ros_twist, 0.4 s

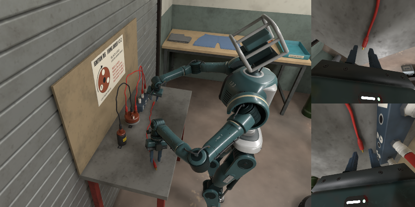R 606 -233 52, 15 -31 -94, 99 5 15, 32. L 452 322 52, -4 34 -94, -86 -50 -14, 32. Base. Camera 274 1080 1012, 19 -78 -60, -97 -25 2

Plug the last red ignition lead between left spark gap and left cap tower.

right_twist: {linear: {x: -0.001, y: 0.005, z: -0.079}, angular: {x: 0.00, y: 0.00, z: 0.00}}
right_gripper: {position: 0.032}
left_twist: {linear: {x: 0.000, y: 0.003, z: -0.081}, angular: {x: 0.00, y: 0.00, z: -0.03}}
left_gripper: {position: 0.032}
cmd_vel: {linear: {x: 0.000, y: 0.000}, angular: {z: 0.000}}
